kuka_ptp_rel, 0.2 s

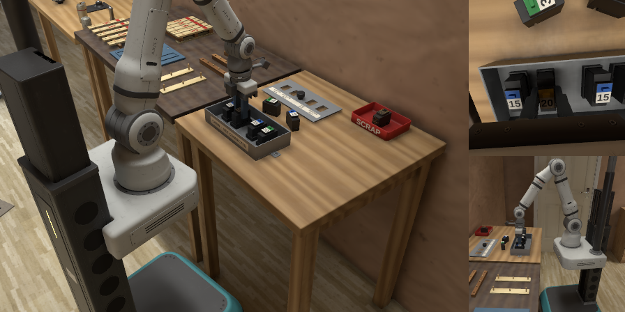R joints 0 16 131 0 33 10, 438 0 49, 0 0 -100, -18 -98 0, 24. Torso joints 416. Base. Camera -425 -845 790, 56 57 -60, 70 -71 -3

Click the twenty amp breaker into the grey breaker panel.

PTP_REL {A1 0.02, A2 1.64, A3 0.15, A4 0.02, A5 -1.70, A6 -0.03}
GRIP(0.4)
